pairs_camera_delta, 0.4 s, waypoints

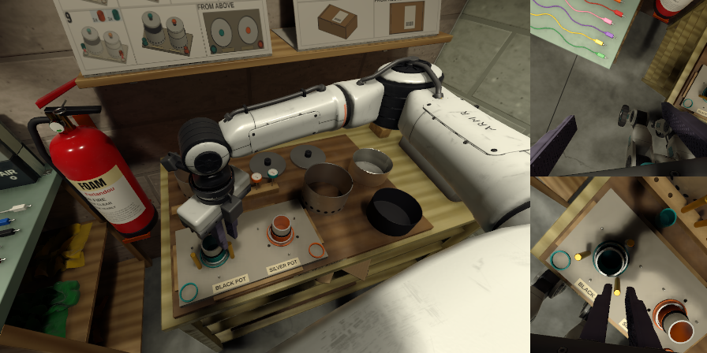R -83 135 489, 0 68 73, 59 -59 55, 21. L -446 103 130, 0 68 73, 63 -57 53, 128. Base. Head -26 47. Camera 1323, 0 -68 -73

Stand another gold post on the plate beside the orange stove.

R: position x=-51 y=-124 z=+70 rotation rx=+0.1 ry=-4.3 rz=-5.1 | L: position x=+0 y=+0 z=+0 | base forward=+0 left=+0 turn_left=+0.0
